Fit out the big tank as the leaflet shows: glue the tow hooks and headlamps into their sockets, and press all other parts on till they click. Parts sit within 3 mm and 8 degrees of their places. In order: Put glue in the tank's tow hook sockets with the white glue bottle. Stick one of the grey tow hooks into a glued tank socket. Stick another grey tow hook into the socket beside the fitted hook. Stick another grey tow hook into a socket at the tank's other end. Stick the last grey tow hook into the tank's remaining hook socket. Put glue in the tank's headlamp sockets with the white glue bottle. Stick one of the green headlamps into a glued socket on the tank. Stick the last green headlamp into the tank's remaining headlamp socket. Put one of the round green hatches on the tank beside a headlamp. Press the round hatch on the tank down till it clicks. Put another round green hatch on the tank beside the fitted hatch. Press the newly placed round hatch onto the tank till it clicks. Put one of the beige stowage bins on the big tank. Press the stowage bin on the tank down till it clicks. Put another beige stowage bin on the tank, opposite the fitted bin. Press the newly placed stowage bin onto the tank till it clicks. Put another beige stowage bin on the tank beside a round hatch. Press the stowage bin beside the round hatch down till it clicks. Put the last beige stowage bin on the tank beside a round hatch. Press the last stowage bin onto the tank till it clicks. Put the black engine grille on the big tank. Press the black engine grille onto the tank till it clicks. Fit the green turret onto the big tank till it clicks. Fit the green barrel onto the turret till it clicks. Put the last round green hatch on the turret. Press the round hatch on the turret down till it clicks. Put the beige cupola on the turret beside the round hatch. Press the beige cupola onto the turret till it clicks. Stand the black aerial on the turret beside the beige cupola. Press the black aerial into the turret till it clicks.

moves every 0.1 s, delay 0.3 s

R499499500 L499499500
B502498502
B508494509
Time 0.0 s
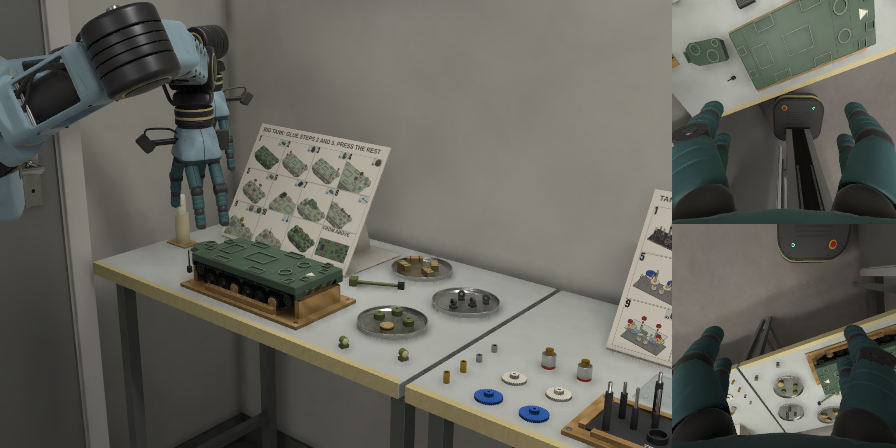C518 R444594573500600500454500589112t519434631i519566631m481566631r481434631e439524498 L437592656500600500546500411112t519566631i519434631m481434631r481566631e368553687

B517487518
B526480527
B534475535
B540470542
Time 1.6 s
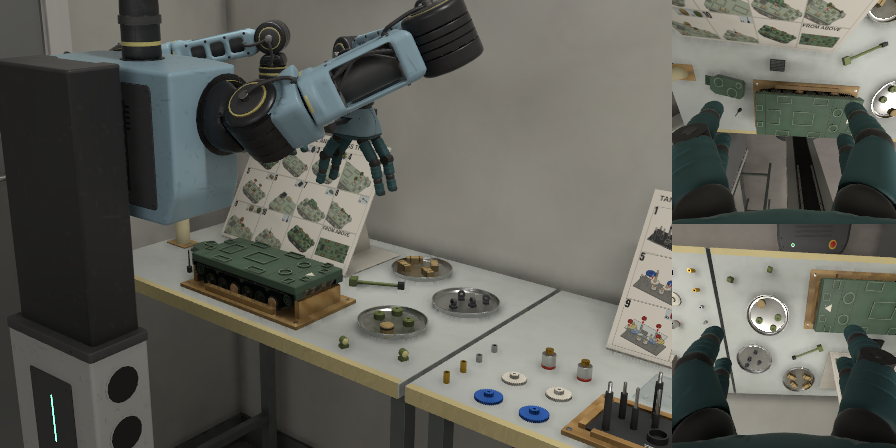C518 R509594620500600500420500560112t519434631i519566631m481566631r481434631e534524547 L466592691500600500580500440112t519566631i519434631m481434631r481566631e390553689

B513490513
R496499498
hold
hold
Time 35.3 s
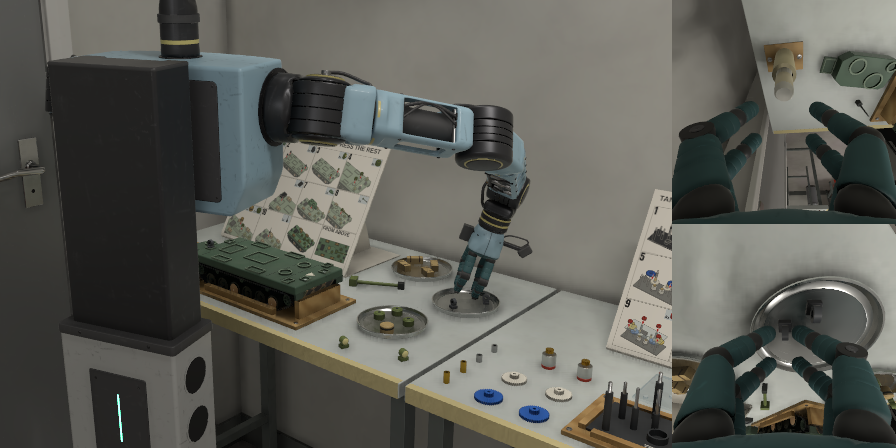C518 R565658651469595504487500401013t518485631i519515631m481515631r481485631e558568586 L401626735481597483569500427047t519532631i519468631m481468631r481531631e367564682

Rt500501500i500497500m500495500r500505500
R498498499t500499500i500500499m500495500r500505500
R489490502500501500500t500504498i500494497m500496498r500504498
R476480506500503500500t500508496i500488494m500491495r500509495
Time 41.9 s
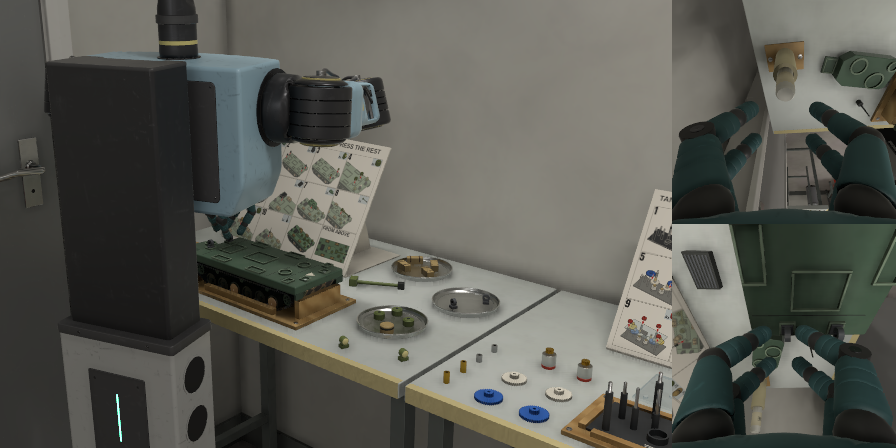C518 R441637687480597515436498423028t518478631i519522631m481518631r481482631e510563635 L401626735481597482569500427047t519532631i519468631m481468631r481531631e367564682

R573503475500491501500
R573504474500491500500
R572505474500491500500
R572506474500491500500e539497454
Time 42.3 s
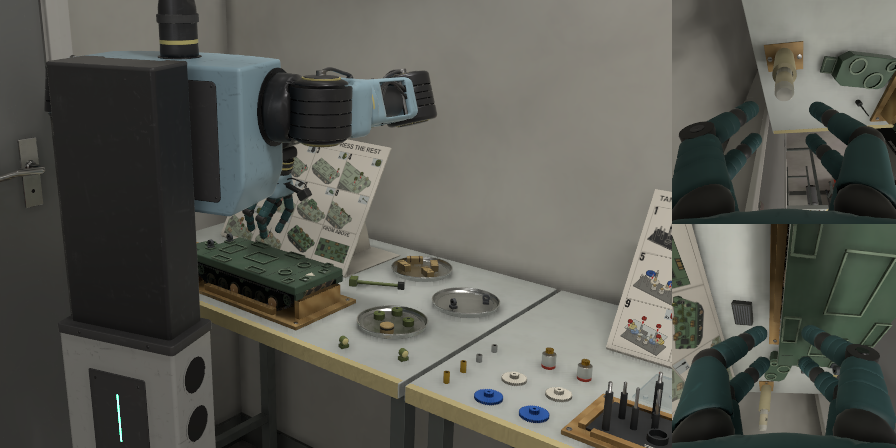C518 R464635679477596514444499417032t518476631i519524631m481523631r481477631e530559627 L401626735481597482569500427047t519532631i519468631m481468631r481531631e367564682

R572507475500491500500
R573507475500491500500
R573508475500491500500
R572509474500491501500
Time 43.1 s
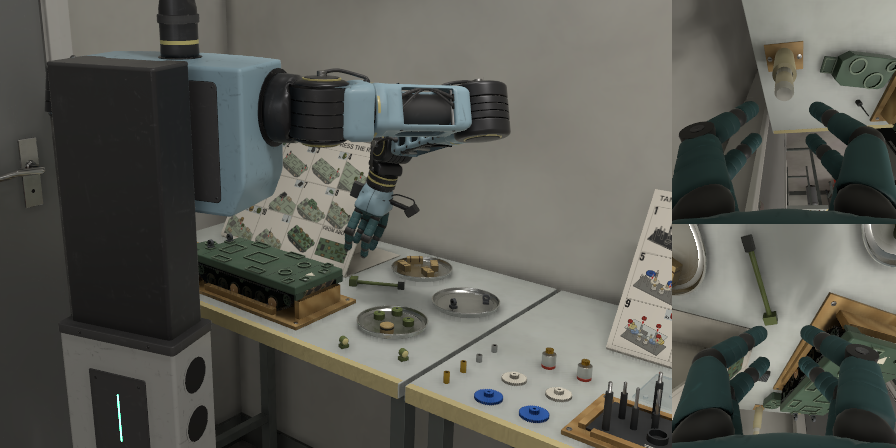C518 R514640662473596510463500407031t518477631i519524631m481523631r481477631e557559593 L401626735481597483569500427047t519532631i519468631m481468631r481531631e367564682

R570510476500491500500
R570510476500491500500
R567510477500491500500
R561511479500492500500
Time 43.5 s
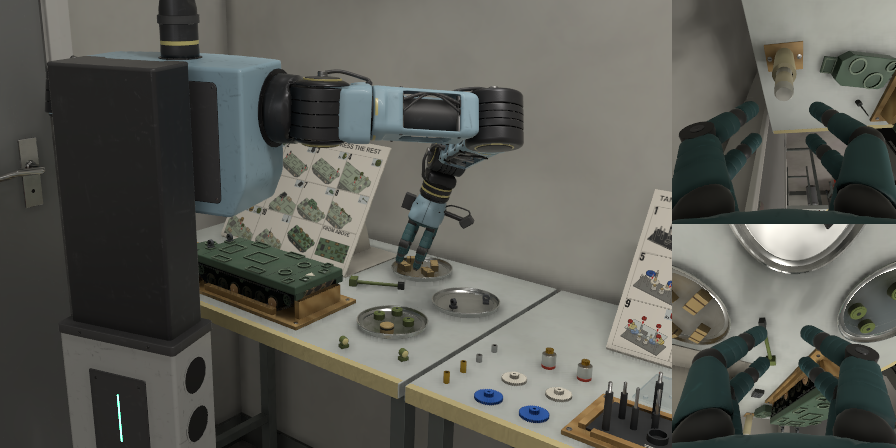C518 R539644654471595508473500404031t518477631i519524631m481523631r481477631e560560580 L401626735481597483569500427047t519532631i519468631m481468631r481531631e367564682

R548510483500494500500
R535509488500496499500
R519505493
hold
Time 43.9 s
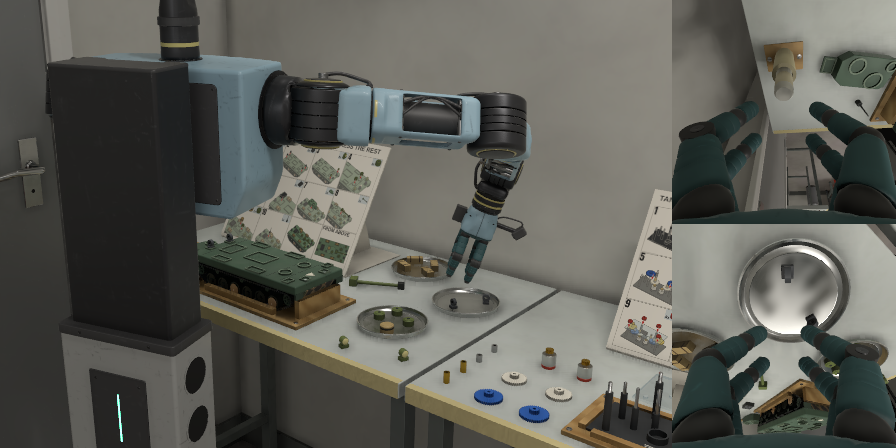C518 R563648646469595505484499401031t518477631i519524631m481523631r481477631e561561577 L401626735481597483569500427047t519532631i519468631m481468631r481531631e367564682

hold
hold
hold
hold
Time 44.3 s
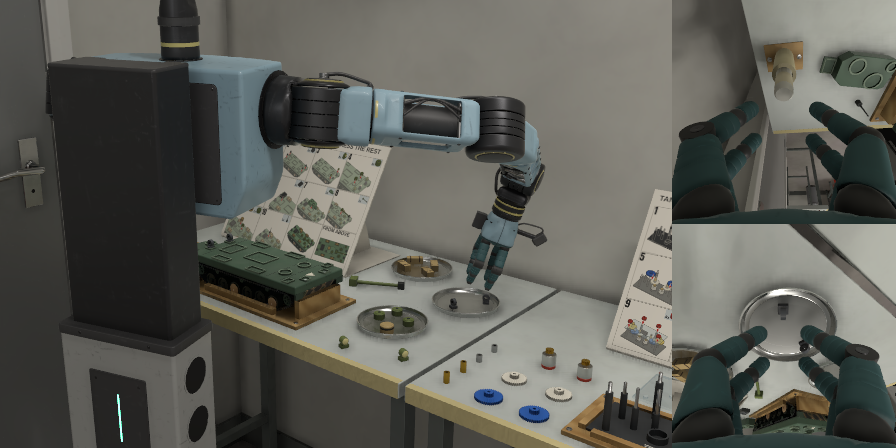C518 R570649644469595504486499401031t518477631i519524631m481523631r481477631e560563578 L401626735481597483569500427047t519532631i519468631m481468631r481531631e367565682

R498500500
R497500501
hold
hold
R499499499
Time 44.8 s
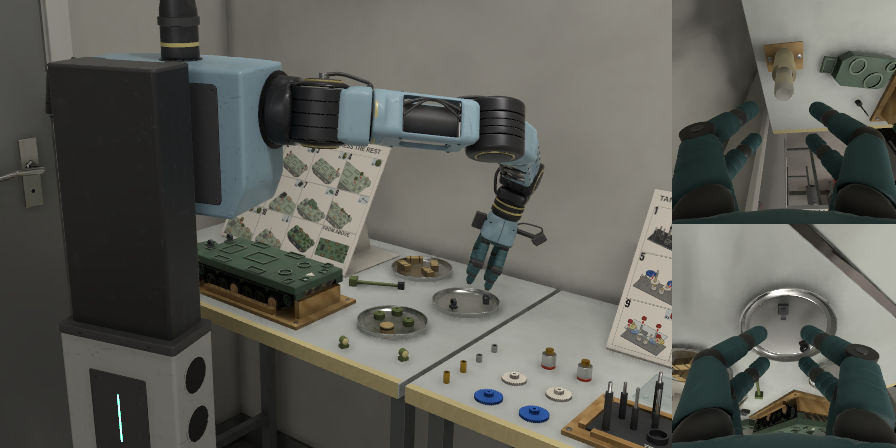C518 R569650644469595504486500401031t518477631i519524631m481523631r481477631e560563578 L401626735481597483569500427047t519532631i519468631m481468631r481531631e367565682

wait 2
R499509499t500506500i500495500m500494500r500506500
R499519499
R499524499t500506500i500495500m500494500r500506500
R499521499t500506500i500495500m500494500r500506500
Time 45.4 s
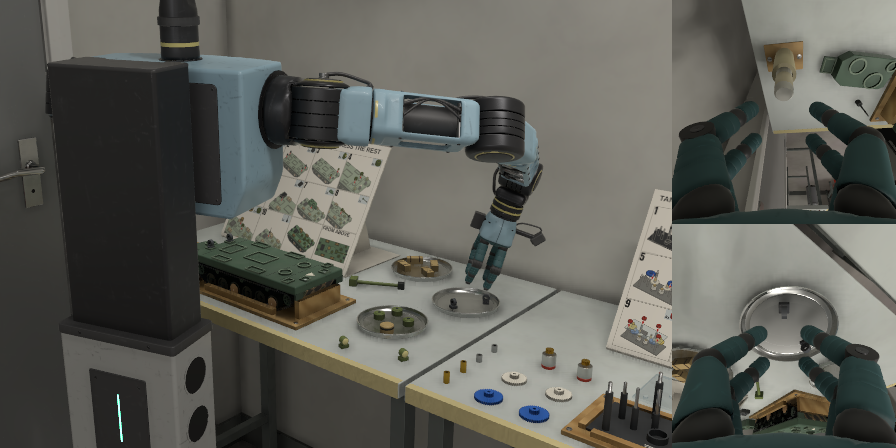C518 R569650644469595504486500401030t518477631i519523631m481523631r481477631e560563578 L401626735481597483569500427047t519532631i519468631m481468631r481531631e367565682

R500513499t500506500i500495500m500494500r500506500
Rt500506500i500495500m500494500r500506500
Rt500506500i500495500m500494500r500506500
Rt500506500i500495500m500494500r500506500
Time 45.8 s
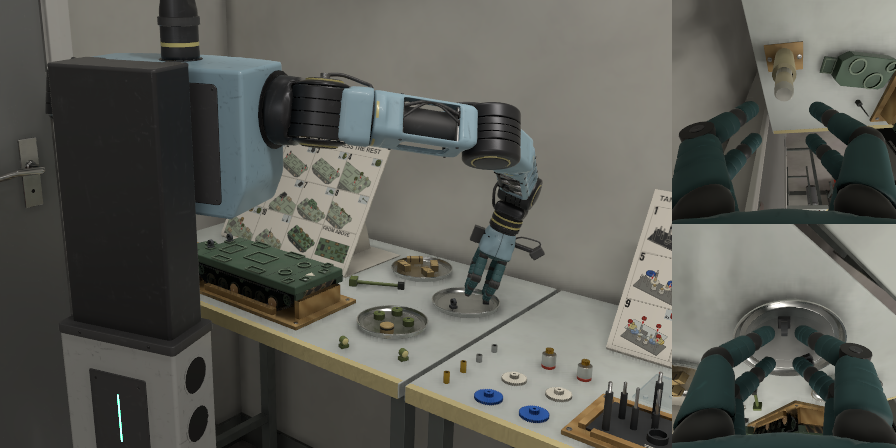C518 R569657644469595504486499401016t518485631i519517631m481516631r481484631e560566581 L401626735481597483569500427047t519532631i519468631m481468631r481531631e367565682

Rt500506500i500495500m500494500r500506500
R497498499501501500500i500495500m500494500r500506500
R486491499501503500500t500503498i500496498m500496498r500504498
R471483498500506500500t500506496i500490495m500491495r500509495
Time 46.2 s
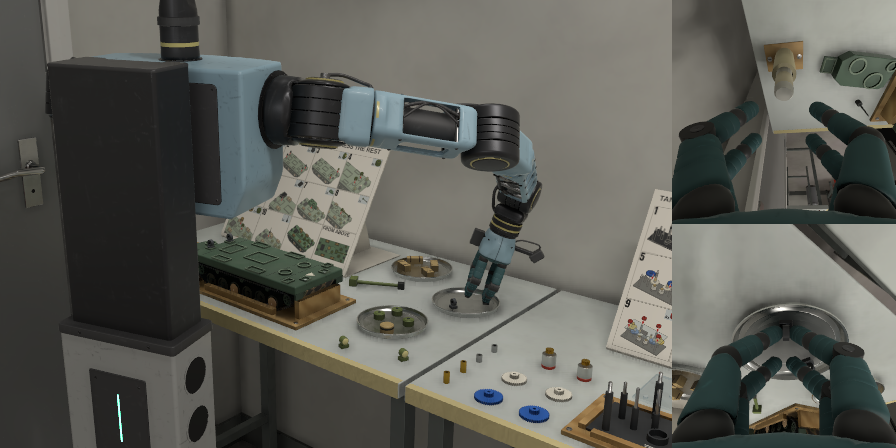C518 R569658644469595504486499401004t518492632i519512631m481509632r481491632e559567581 L401626735481597483569500427047t519532631i519468631m481468631r481531631e367564682

R451477498500510500500t500510494i500484492m500486492r500514492e504483477
R435475498500513500500t500510495i500484492m500485492r500515492e503484476
R425475498500515501500e502487480
R421477497500515501500e501492487
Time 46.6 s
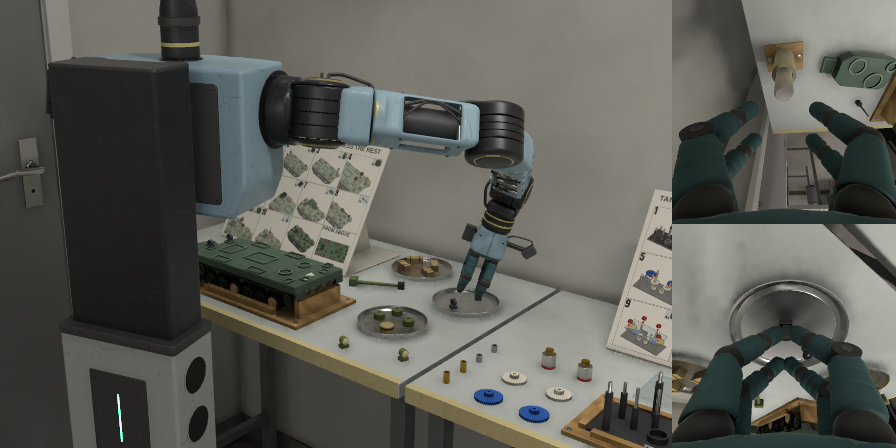C518 R563655644470595506481500402001t518494631i519511631m481506631r481494631e560565578 L401626735481597483569500427047t519532631i519468631m481468631r481531631e367565682

R421478497500516501500i500485493e501494493
R420479497500516501500e501495500
R420479497500516502500
R420480497500516502500
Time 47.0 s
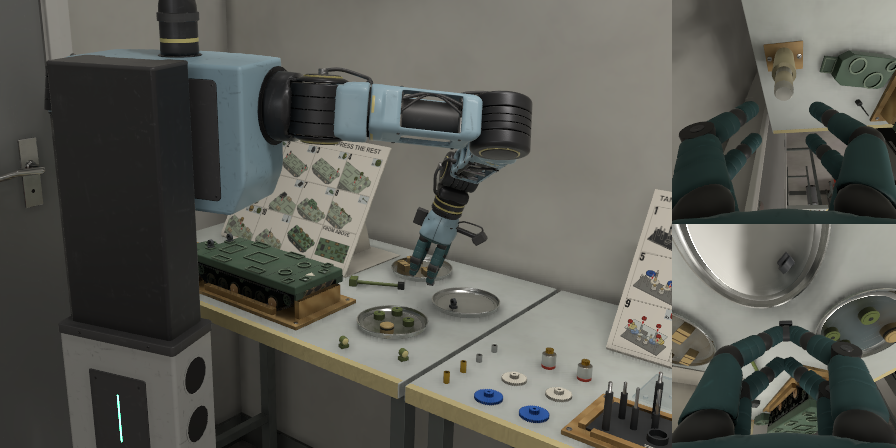C518 R538647644472595511464500407000t518494630i519510630m481506630r481494630e561560570 L401626735481597482569500427047t519532631i519468631m481468631r481531631e367564682

R423482497500515501500
R427485497500514501500
R441490498500512501500
R456495498500509501500e495503531
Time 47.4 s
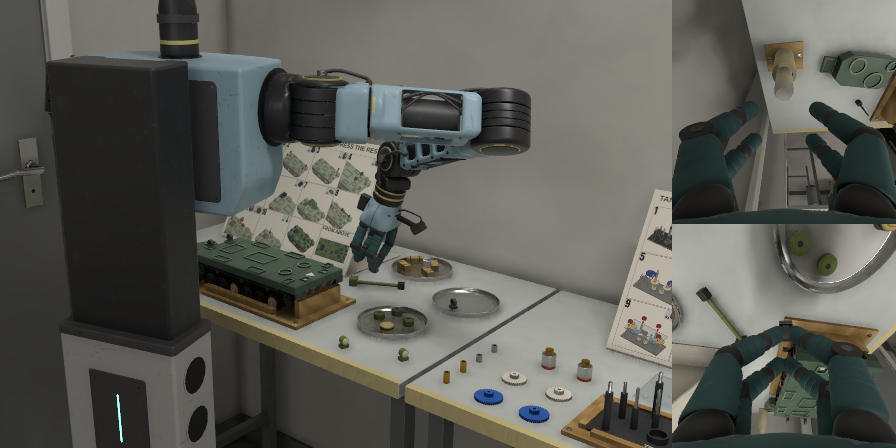C518 R510640643475595516447500415000t518494630i519510630m481506630r481494630e561559572 L401626735481597483569500427047t519532631i519468631m481468631r481531631e367564682

R476498498500505501500
R489499498
hold
hold
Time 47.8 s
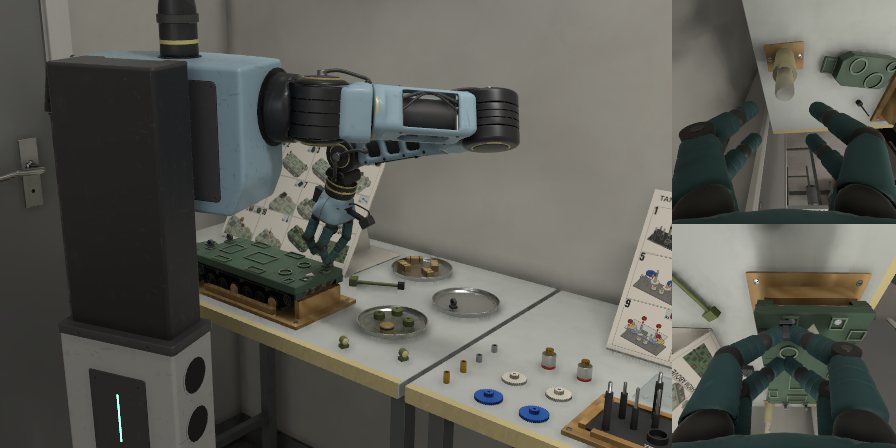C518 R491637643477595520436500424000t518494630i519510630m481506630r481494630e560561584 L401626735481597483569500427047t519532631i519468631m481468631r481531631e367564682

hold
hold
hold
R501500499
hold
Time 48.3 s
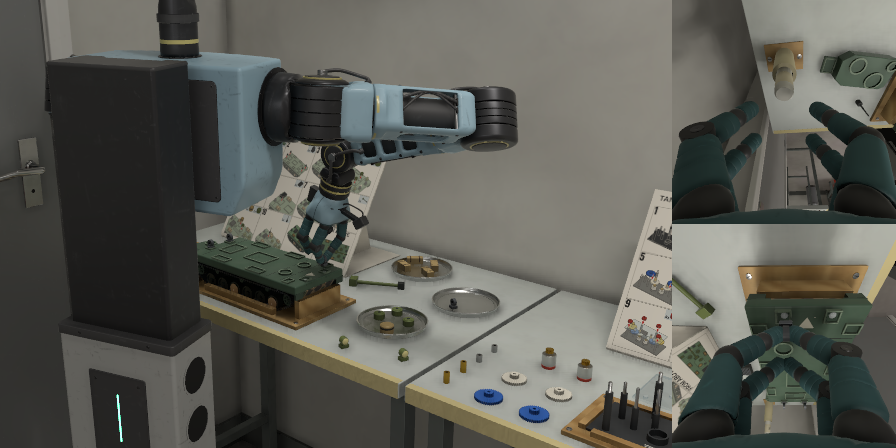C518 R489636642477595520435500424000t518494630i519510630m481506630r481494630e559561586 L401626735481597483569500427047t519532631i519468631m481468631r481531631e367564682

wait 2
R500503500497501496500t500508497i500486494m500487494r500513494
R500506501493502492500t500506498i500489495m500490495r500510495
R500507502492501490500t500505498i500491496m500492496r500508496
R499505501493501492500t500504499i500492497m500493497r500507497
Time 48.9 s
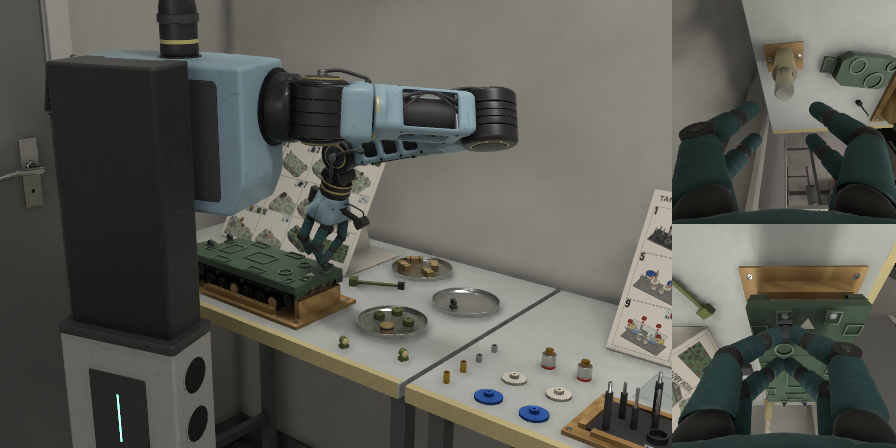C518 R489637642477595520435500424000t518494630i519510630m481506630r481494630e559561586 L401626735481597483569500427047t519532631i519468631m481468631r481531631e367564682

R499504500496500495500i500493497m500494497r500506497
R499503499t500503499i500494498m500495498r500505498
R498503500
R498503501i500495498m500495498r500505498
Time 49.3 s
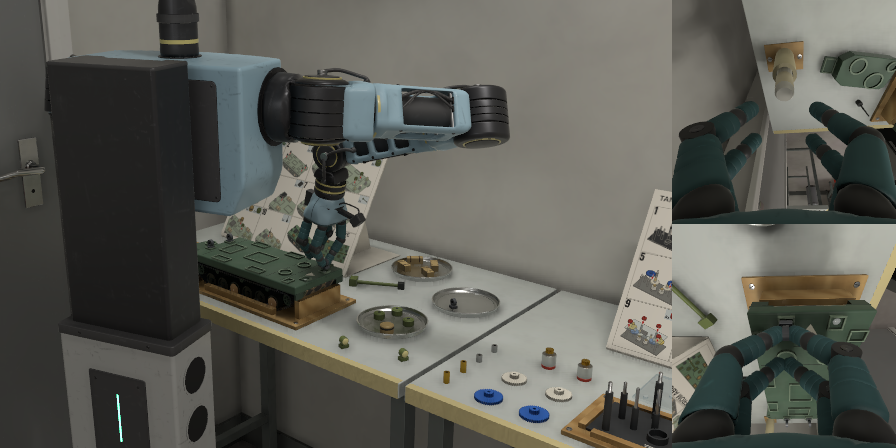C518 R490639643486598512434500425000t518494631i519510630m481506631r481494631e557561594 L401626735481597483569500427047t519532631i519468631m481468631r481531631e367564682

R499503500501500501500m500496498r500504498
R500502499503500503500
R502500497506500506500
R503500496507500508500
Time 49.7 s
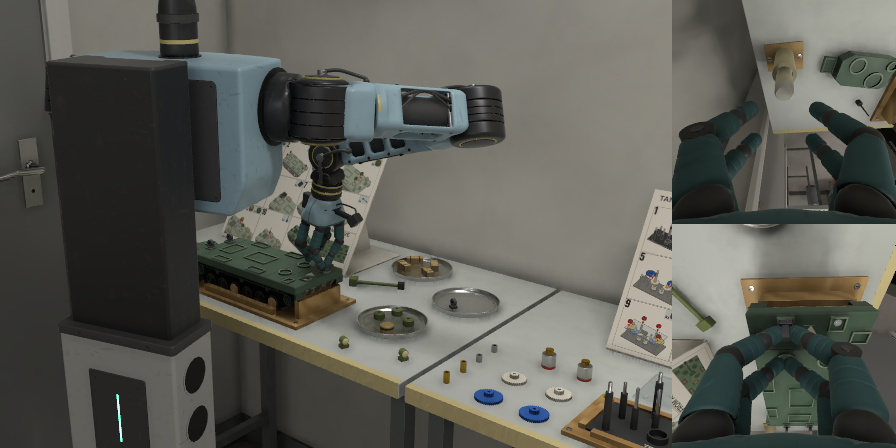C518 R489640643488599511434500425001t518494631i519511631m481506631r481494631e555561596 L401626735481597483569500427047t519532631i519468631m481468631r481531631e367564682

R503501496506500507500t500502499
hold
hold
hold
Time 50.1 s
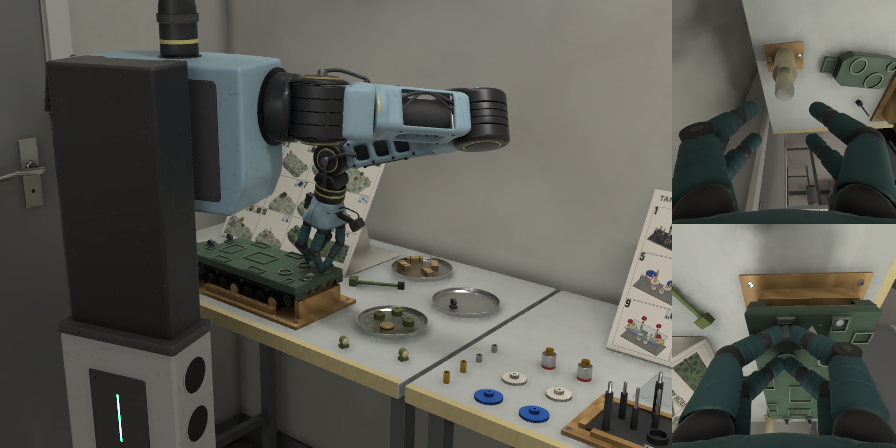C518 R489640643482597516434500425001t518494631i519511631m481506631r481494631e557562591 L401626735481597483569500427047t519532631i519468631m481468631r481531631e367564682

R500502499i500496499m500497499r500503499
Rt500501500i500499500m500499500r500501500
Rt500499500i500501500m500501500r500499500
R501500499500499500500t500496500i500503500m500503500r500497500
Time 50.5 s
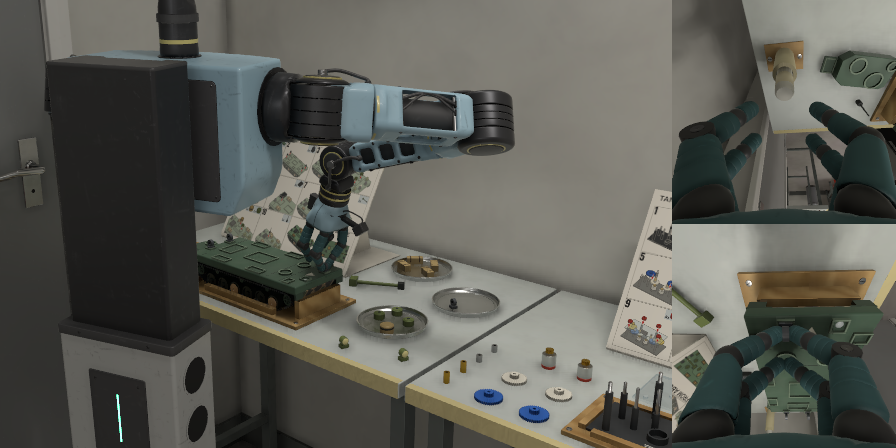C518 R490641643479596518434500425001t518493631i519511631m481506631r481494631e558562588 L401626735481597483569500427047t519532631i519468631m481468631r481531631e367564682

R505491498500495500500t500494500i500505500m500505500r500495500
R512482498500488500500t500482500i500517500m500515500r500485500
R524481496500474500500t501485500m500514500r500486500
R534488495500461500500t501491500i500509500
R541497495500452501500i500501500e504491482
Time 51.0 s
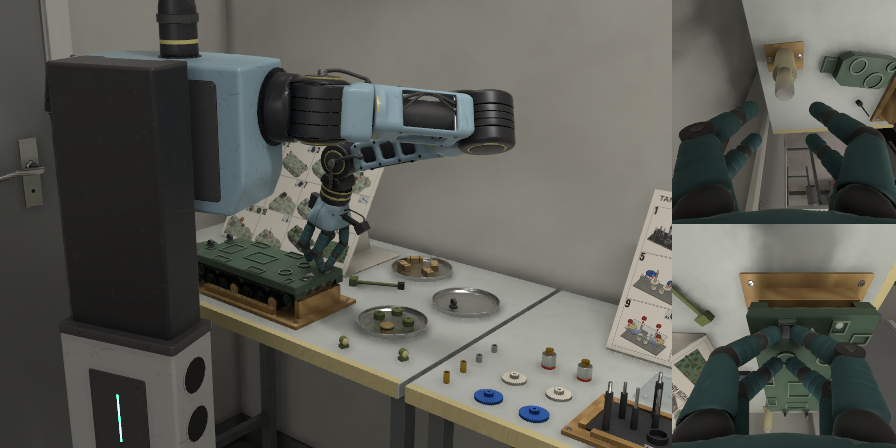C518 R491639643478596518437500423010t518488631i519514631m481510631r481490631e558562587 L401626735481597483569500427047t519532631i519468631m481468631r481531631e367564682

R543502495500449501500i500497500e502494490
R544504496500449501500m500501500r500499500e501497496
R544506495500449500500e500498502
R543507495500449500500e499498508
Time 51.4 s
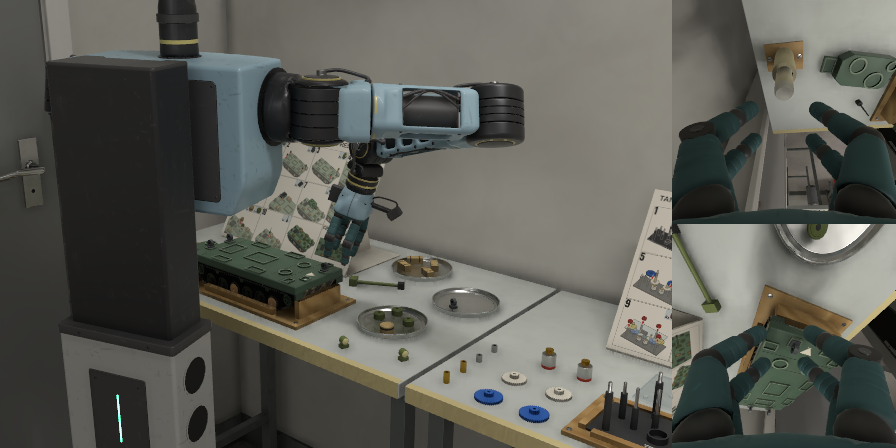C518 R502635641472596506478500403033t519476631i519525631m481523631r481477631e560558580 L401626735481597483569500427047t519532631i519468631m481468631r481531631e367564682

R543508494500448500500
R543509494500449500500
R542509494500449500500
R542510494500449500500
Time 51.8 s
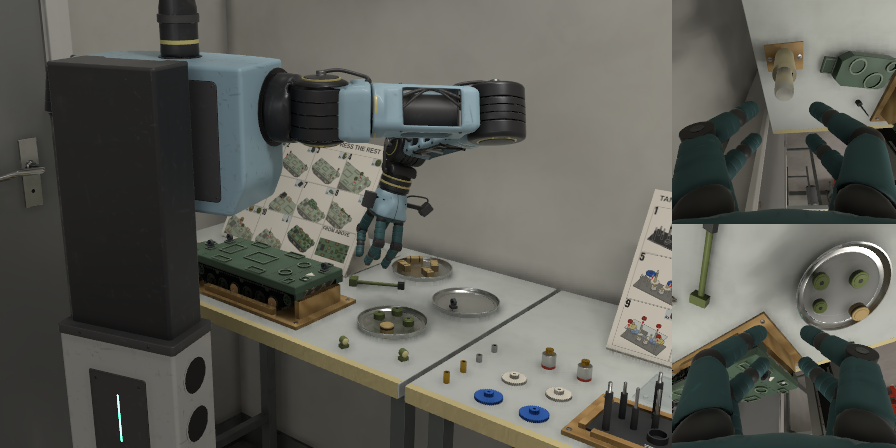C518 R518638639473596489538500408031t519476631i519523631m481523631r481477631e561557579 L401626735481597483569500427047t519532631i519468631m481468631r481531631e367564682

R542511494500448499500
R542512494500448499500
R542512494500449499500
R541513494500450499500e499499505
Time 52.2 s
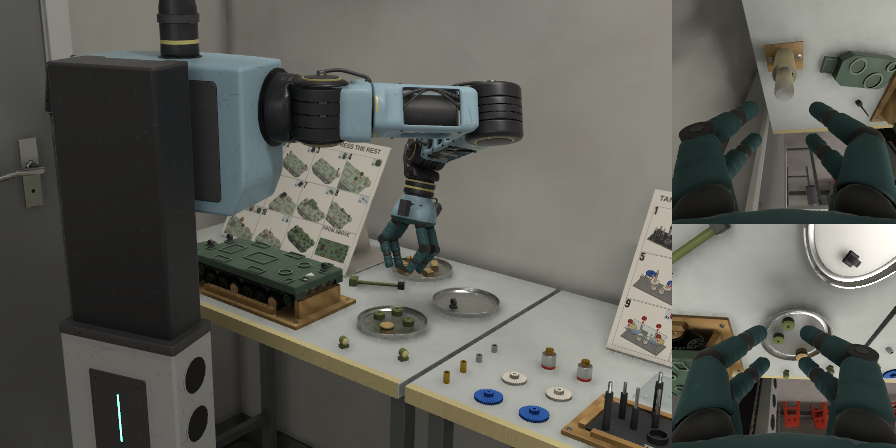C518 R533641637483595475585501447031t519476631i519523631m481523631r481477631e560558582 L401626735481597483569500427047t519532631i519468631m481468631r481531631e367564682

R539513494500452499500
R534513494500459498500
R526512495500467498500
R516508497500480499500
